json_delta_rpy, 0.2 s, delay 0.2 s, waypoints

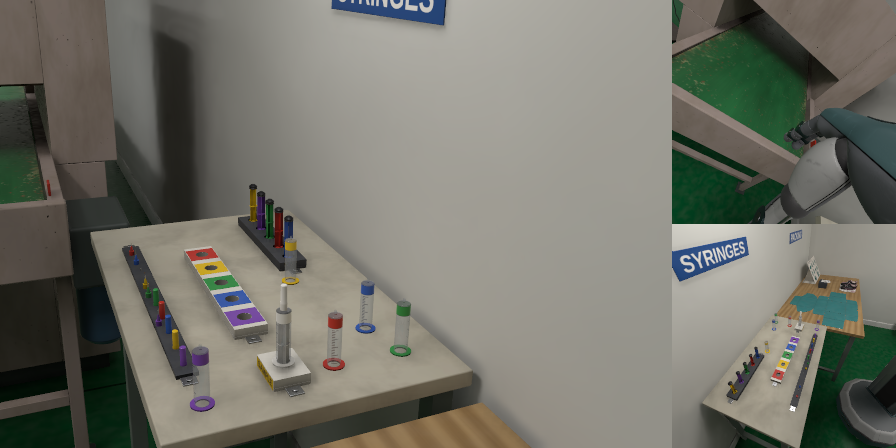R 461 305 321, 0 1 -100, 82 57 0, 96, tips 15 -12 123, 21 106 124, 4 106 125. Base. Camera -321 -1021 597, 86 37 -34, 40 -91 3

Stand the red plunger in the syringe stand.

{"arm": {"position": {"x": 1.1, "y": -1.7, "z": -0.1}, "rotation": {"roll": 0.0, "pitch": 0.0, "yaw": -0.1}}, "base": {"forward": 25.0, "left": -0.3, "turn_left": -1.9}}
